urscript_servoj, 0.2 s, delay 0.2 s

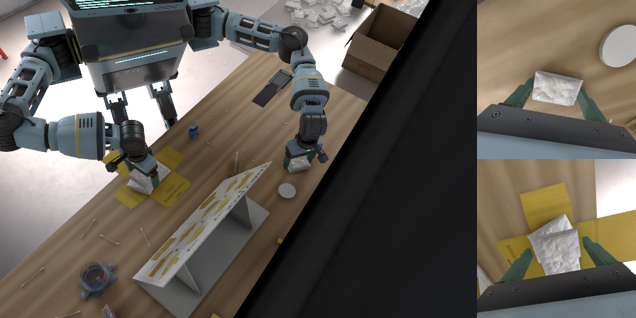R joints 128 32 -104 110 -88 78 -42, 467 -114 35, 1 1 -100, -87 -50 -1, 98. L joints 126 49 -107 72 98 -78 15, 605 401 16, 0 -1 -100, -10 -99 1, 83. Torso joints 344. Base. Camera 1122 -166 1048, -49 30 -82, 42 90 8
servoj([2.2380, 0.5592, -1.8099, 1.9278, -1.5415, 1.3622, -0.7349]) # right
rq_move(27) # right
servoj([2.1983, 0.8572, -1.8719, 1.2495, 1.7088, -1.3592, 0.2656]) # left
rq_move(62) # left
set_torso([0.344])
set_base([0.000, 0.000, 0.0000])

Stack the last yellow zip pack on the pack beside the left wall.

servoj([2.3229, 0.6439, -1.7457, 1.9614, -1.4375, 1.4535, -0.7931]) # right
servoj([2.2942, 0.8658, -1.8312, 1.2706, 1.7292, -1.4907, 0.2361]) # left
rq_move(67) # left
set_torso([0.350])
set_base([0.000, 0.000, 0.0001])
